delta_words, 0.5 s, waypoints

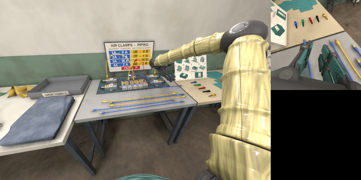R 338 383 749, 78 63 -2, -28 32 -90, 27. Base. Head -18 34. Camera 510, 0 57 82, 100 0 0

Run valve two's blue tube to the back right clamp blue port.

R right 101 down 48 away 57 tipnear 18 ccw 20 tipright 10 B500500500
